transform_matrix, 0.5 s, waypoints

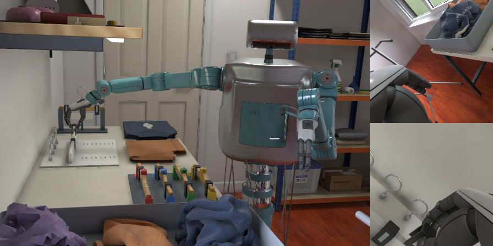R 110 -874 116, 5 -14 -99, 37 -92 15, 17, tips 15 31 124, 23 63 125, 7 63 125. L 545 118 164, 0 0 -100, -100 0 0, 96, tips 15 12 123, 21 -106 124, 4 -106 125. Base. Camera 1860 -54 548, -96 -16 -21, -17 98 4
right matrix: 0.927 0.372 0.052 0.110 0.375 -0.916 -0.144 -0.874 -0.006 0.153 -0.988 0.116; gripper: 0.017; thumb: 0.015 0.031 0.124; index: 0.023 0.063 0.125; middle: 0.007 0.063 0.125
left matrix: 0.000 -1.000 0.000 0.545 -1.000 0.000 0.000 0.118 0.000 0.000 -1.000 0.164; gripper: 0.096; thumb: 0.015 0.012 0.123; index: 0.021 -0.106 0.124; middle: 0.004 -0.106 0.125
base: 0.000 0.000 0.000

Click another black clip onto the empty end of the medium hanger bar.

right matrix: 0.927 0.370 0.055 0.172 0.374 -0.917 -0.141 -0.788 -0.002 0.152 -0.988 0.158; gripper: 0.002; thumb: 0.016 0.041 0.122; index: 0.023 0.058 0.124; middle: 0.006 0.059 0.123
left matrix: 0.000 -1.000 0.000 0.545 -1.000 0.000 0.000 0.118 0.000 0.000 -1.000 0.163
